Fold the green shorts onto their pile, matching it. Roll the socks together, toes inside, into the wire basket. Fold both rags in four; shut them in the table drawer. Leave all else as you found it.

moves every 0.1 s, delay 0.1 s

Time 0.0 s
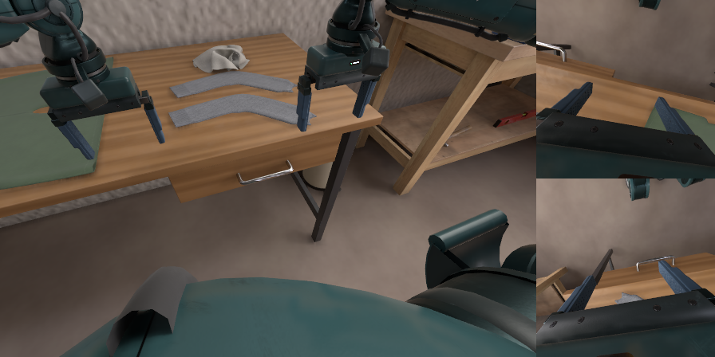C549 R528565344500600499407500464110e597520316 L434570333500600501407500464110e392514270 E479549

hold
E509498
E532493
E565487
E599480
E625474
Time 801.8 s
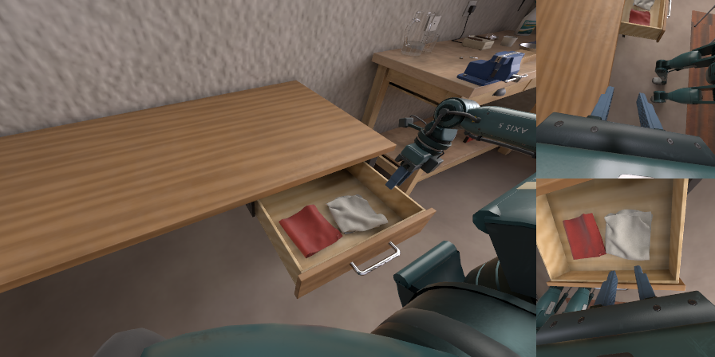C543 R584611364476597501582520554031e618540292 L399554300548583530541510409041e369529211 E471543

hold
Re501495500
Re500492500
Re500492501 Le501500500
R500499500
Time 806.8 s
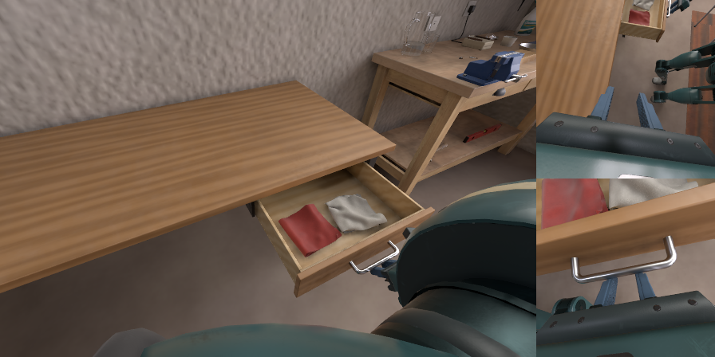C543 R573653325474583550589500545031e615536299 L399554300547583530541510409041e369528211 E471543

R490499520
R488498523
R487498526
R485498528501500501500
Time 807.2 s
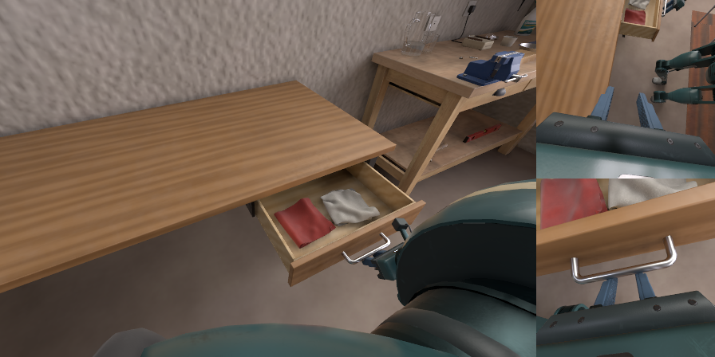C543 R570653333475583550590500545031e614538299 L399554300547583530541510409041e369528211 E471543

R485497529
R484497530
R484497530
R484497531
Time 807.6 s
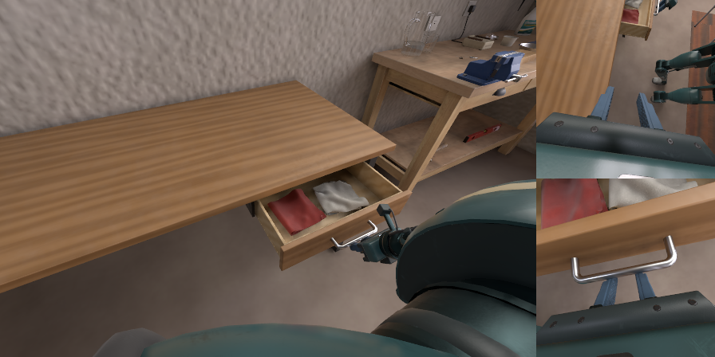C543 R564653344475583550589500545031e613542301 L399554300547583530541510409041e369528210 E471543

R484497531
R484497531
R484497530501500501500
R485497530
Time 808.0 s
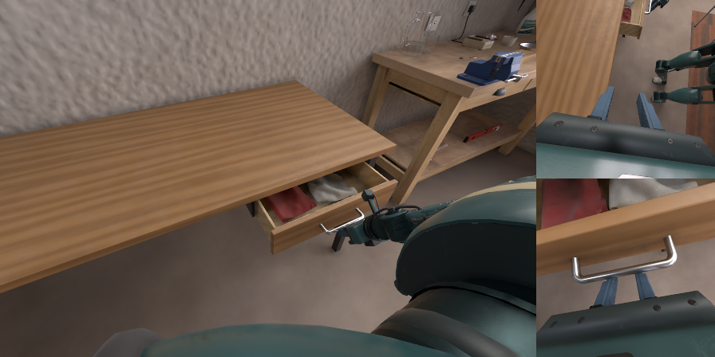C543 R558653356475583550590500545031e611548303 L399554300547583530541510409041e369528210 E471543

R485497529
R486497527
R487497524
R489497522
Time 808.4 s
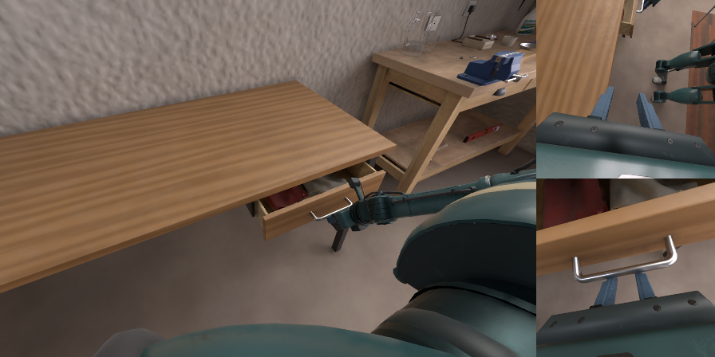C543 R552653368475583550589500545031e607553307 L399554300547583530541510409041e369528210 E471543

R490497519
R492497516
R493498513
R494498511
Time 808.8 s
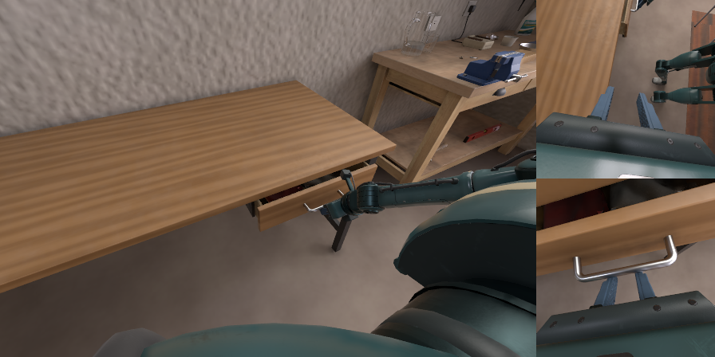C543 R548653375475583550589500545031e604556310 L399554300547583530541510409041e369528210 E471543

R496498509
R498498505
hold
R500499501
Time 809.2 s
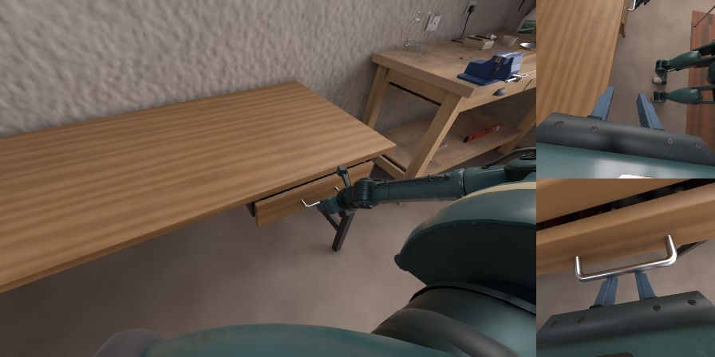C543 R547653379475583550589500545031e602557312 L399554300547583530541510409041e369528210 E471543

hold
hold
R499500502
R498500504
R498500505
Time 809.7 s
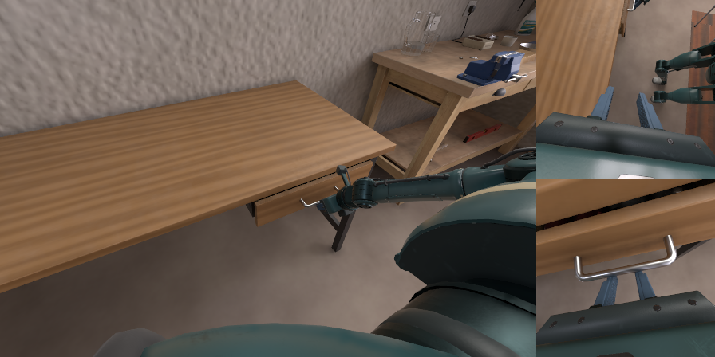C543 R546653379475582550589500545031e602557312 L399554300547583530541510409041e369528211 E471543

R498500504
R498500504
R498499505
R498499505
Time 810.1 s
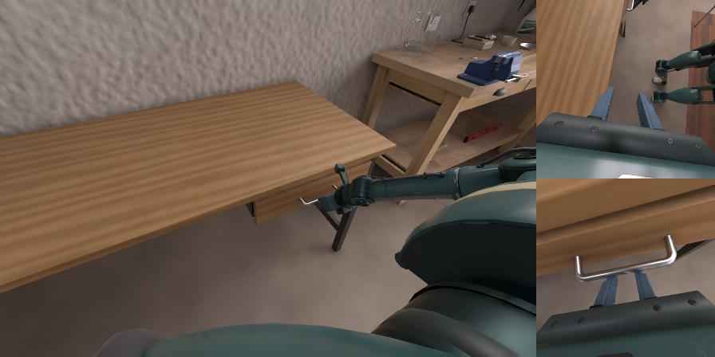C543 R545653381475582550589500545031e601558313 L399554300547583530541510409041e369528210 E471543

R498499505
R498499504
R498500505
R498500505
